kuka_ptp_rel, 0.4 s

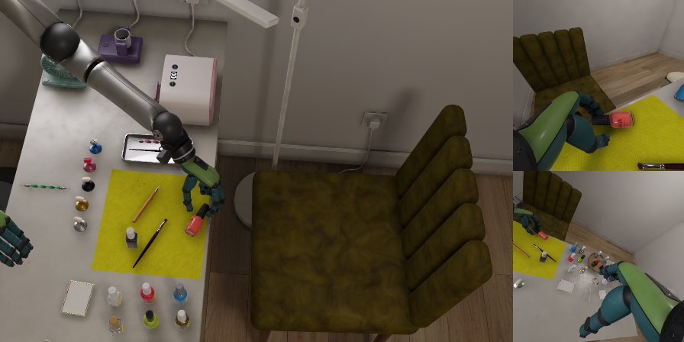R joints 49 31 -33 108 39 -95 28, 580 -167 305, 0 0 -100, 98 22 0, 96, tips 15 -12 123, 21 106 124, 4 106 125, -13 107 122, -28 104 102. L joints 40 11 -12 42 28 -34 31, 753 231 20, 23 -47 -85, -90 -44 0, 35, tips 15 -22 124, 23 -71 125, 6 -71 125, -10 -40 66, -21 -39 60. Camera 1240 -372 1509, -25 45 -86, 81 58 6

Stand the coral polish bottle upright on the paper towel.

L: PTP_REL {A1 -0.09, A2 0.03, A3 0.01, A4 0.17, A5 -0.02, A6 -0.06, A7 0.05}
L: GRIP(21.6)
L: SET_thumb({thumb_x 0.1, thumb_y -6.0, thumb_z -0.4})
L: SET_index({index_x 0.0, index_y 4.2, index_z -0.5})
L: SET_middle({middle_x 0.0, middle_y 4.2, middle_z -0.5})
L: SET_ring({ring_x 0.0, ring_y 0.0, ring_z -1.3})
